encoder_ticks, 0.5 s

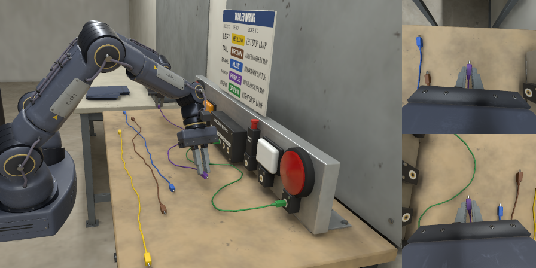R joints -13 41 0 84 -50 71 115, 548 -224 58, 9 -45 -89, -98 -20 0, 12. L joints -5 40 -37 72 -24 55 76, 544 495 68, 3 46 -89, 100 -7 0, 12. Torso joints 456. Base. Camera 261 -1113 496, 28 90 -33, 96 -28 4
1895,2516,2047,2999,1476,2859,3357,12,1989,2504,1625,2872,1771,2674,2912,12,456,0,0,2048

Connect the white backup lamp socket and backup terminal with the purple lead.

1928,2461,2075,3032,1433,2786,3174,0,1842,2442,1675,3008,1681,2621,2891,0,457,0,0,2048
